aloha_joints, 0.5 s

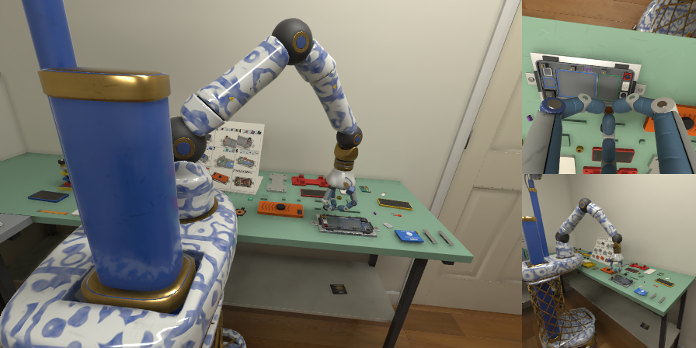R joints 65 43 2 99 -2 38 -128, 279 -429 63, 0 1 -100, 40 91 1, 13, tips 0 -15 132, 13 6 133, -13 7 132. Torso joints 589. Base. Camera -492 -219 504, 92 6 -40, 8 -100 5
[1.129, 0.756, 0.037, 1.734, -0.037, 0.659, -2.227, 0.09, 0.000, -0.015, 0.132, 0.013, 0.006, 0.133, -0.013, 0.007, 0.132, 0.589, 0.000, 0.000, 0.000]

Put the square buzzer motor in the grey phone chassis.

[1.244, 0.970, 0.023, 1.328, -0.027, 0.843, -2.268, 0.00, 0.000, -0.012, 0.130, 0.009, 0.004, 0.131, -0.011, 0.005, 0.131, 0.589, 0.000, 0.000, 0.000]
